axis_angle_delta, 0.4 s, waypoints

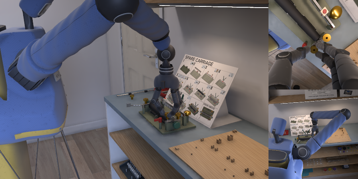R 632 -262 101, 0 1 -100, 82 -57 0, 15, tips 0 -20 176, 15 18 177, -15 17 178. Base. Camera 323 -1454 597, 13 94 -30, 99 -15 -5

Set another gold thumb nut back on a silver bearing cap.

position: 0.1 0.0 -0.8; rotation: 0.52 -0.76 -0.38 0.1; gripper: 0.1; thumb: 0.0 0.4 -0.1; index: 0.0 -0.3 -0.1; middle: 0.0 -0.3 -0.1
base: 0.0 0.1 0.0
